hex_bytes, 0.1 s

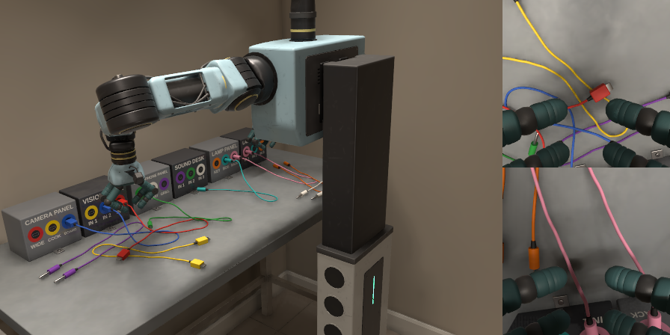R 27 545 1747, -1 100 0, -76 -1 -65, 24, tips 19 -20 109, 19 20 109, -19 20 109, -19 -20 109. L -323 500 1124, 0 100 0, -82 0 -57, 25, tips 19 21 109, 19 -20 109, -19 -20 109, -19 20 109. Base. Camera 641, -1 33 94, 100 4 0

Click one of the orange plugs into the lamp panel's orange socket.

7F776781180F7F986EC7B8008008008008008008008008008008008007FE7FA7FE800800800C79800800800800800800800800800800800800800800800
